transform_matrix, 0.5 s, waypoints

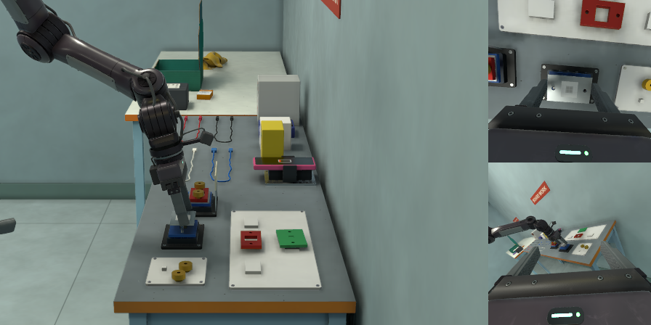R 306 -183 249, 51 86 -7, 76 -49 -44, 110. L 427 338 53, 24 6 -97, 27 -96 1, 80. Base. Camera 963 -1161 651, -25 92 -29, 96 26 0
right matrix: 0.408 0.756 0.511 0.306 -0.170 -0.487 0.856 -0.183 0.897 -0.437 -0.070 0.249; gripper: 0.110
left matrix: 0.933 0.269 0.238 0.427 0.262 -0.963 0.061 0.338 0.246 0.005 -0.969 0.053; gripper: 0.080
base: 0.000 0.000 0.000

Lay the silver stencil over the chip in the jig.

right matrix: 0.408 0.756 0.511 0.306 -0.171 -0.487 0.857 -0.183 0.897 -0.437 -0.070 0.249
left matrix: 0.933 0.269 0.238 0.427 0.262 -0.963 0.061 0.338 0.246 0.005 -0.969 0.034; gripper: 0.074
